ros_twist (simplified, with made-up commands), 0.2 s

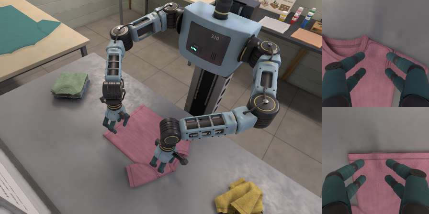R 557 -125 43, 1 0 -100, -100 0 -1, 39, tips 19 -28 131, 19 27 131, -19 27 131, -19 -27 131. L 556 149 42, 1 0 -100, 100 0 1, 40, tips 19 28 131, 19 -28 131, -19 -28 131, -19 28 131. Base. Camera 888 328 787, -56 -38 -74, -64 77 9

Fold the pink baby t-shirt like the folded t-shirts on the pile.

right_twist: {linear: {x: -0.003, y: -0.003, z: -0.048}, angular: {x: -0.04, y: 0.01, z: 0.04}}
right_gripper: {position: 0.040}
right_thumb: {thumb_x: 0.000, thumb_y: 0.000, thumb_z: 0.000}
right_index: {index_x: 0.000, index_y: 0.000, index_z: 0.000}
right_middle: {middle_x: 0.000, middle_y: 0.000, middle_z: 0.000}
right_ring: {ring_x: 0.000, ring_y: 0.000, ring_z: 0.000}
left_twist: {linear: {x: -0.003, y: -0.009, z: -0.049}, angular: {x: 0.01, y: 0.05, z: 0.00}}
left_gripper: {position: 0.040}
left_thumb: {thumb_x: 0.000, thumb_y: 0.000, thumb_z: 0.000}
left_index: {index_x: 0.000, index_y: 0.000, index_z: 0.000}
left_middle: {middle_x: 0.000, middle_y: 0.000, middle_z: 0.000}
left_ring: {ring_x: 0.000, ring_y: 0.000, ring_z: 0.000}
cmd_vel: {linear: {x: 0.000, y: 0.000}, angular: {z: 0.00}}
